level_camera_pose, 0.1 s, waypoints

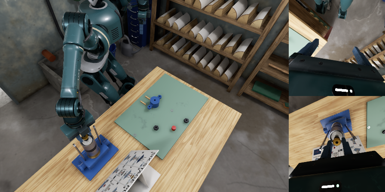R -229 690 316, 0 100 -1, 70 0 72, 32. L 6 664 1083, 0 100 0, 16 0 99, 110. Base. Camera 937, 2 79 61, 100 -2 0
R443672329500600499570500572032 L501666521500600500516500599110 B500500500

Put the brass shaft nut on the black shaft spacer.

R443673329500600500531500595031
